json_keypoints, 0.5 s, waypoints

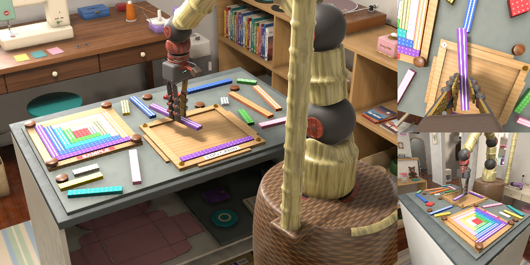R 574 45 87, 2 3 -100, 11 -99 -3, 24. Base. Camera -697 990 920, 68 -54 -50, -64 -77 -3
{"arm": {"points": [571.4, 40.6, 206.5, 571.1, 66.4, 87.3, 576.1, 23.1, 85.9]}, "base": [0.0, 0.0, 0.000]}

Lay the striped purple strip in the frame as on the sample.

{"arm": {"points": [525.6, 111.3, 190.6, 533.6, 136.5, 72.0, 526.4, 98.5, 69.8]}, "base": [0.3, 0.0, 0.000]}
